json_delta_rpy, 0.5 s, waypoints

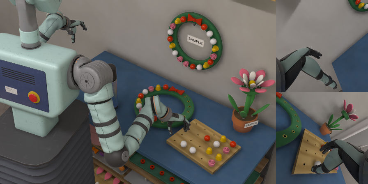R 317 -474 772, 0 -14 -99, 59 -80 11, 51, tips 12 7 105, 20 71 106, 5 71 105. L 570 146 970, 25 -5 -97, -95 16 -26, 81, tips 13 10 103, 18 -89 104, 3 -90 105. Base. Camera -930 -814 2021, 72 31 -63, 39 -92 0

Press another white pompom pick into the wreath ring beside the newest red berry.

{"right": {"position": {"x": -19.7, "y": -35.4, "z": -19.1}, "rotation": {"roll": -0.3, "pitch": 0.3, "yaw": -5.5}, "thumb": {"thumb_x": 0.1, "thumb_y": 0.6, "thumb_z": 0.0}, "index": {"index_x": 0.1, "index_y": 0.1, "index_z": 0.0}, "middle": {"middle_x": 0.0, "middle_y": -0.2, "middle_z": 0.0}}, "left": {"position": {"x": 0.0, "y": -0.3, "z": 0.4}}, "base": {"forward": -0.2, "left": 0.0, "turn_left": 0.0}}
